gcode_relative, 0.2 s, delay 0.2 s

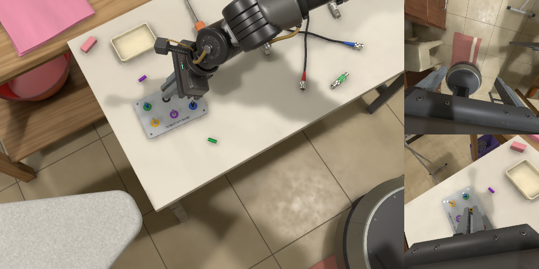R 580 -714 872, 54 -20 -82, -34 -94 0, 7. L 528 -3 947, 0 0 -100, 0 -100 0, 110. Camera 674 -353 1671, -13 -28 -95, -87 49 -2

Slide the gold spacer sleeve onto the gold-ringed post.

T1 G91 G1 X16.7 Y13.1 Z4.3 A0.0 B0.0 C0.0 S0.2
